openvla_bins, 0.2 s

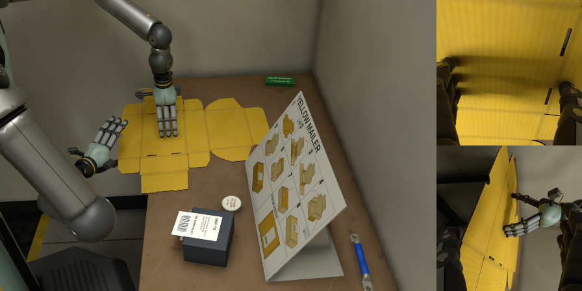R -314 -9 1367, 39 -44 81, 6 -86 -50, 126, tips 0 -76 145, 23 74 146, 0 74 147, -23 74 147. L -176 -90 1513, 2 76 65, -11 -65 75, 126, tips 0 76 145, 23 -74 147, 0 -74 146, -23 -74 147. Base. Camera 942, -2 -75 -66

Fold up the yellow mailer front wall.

133 114 120 128 128 127 255 128 128 128 128 128 128 128 128 128 128 128 128 128 128 128 128 128 128 238 128 128 128 128 128 128 128 128 128 128 128 128 128 128 128
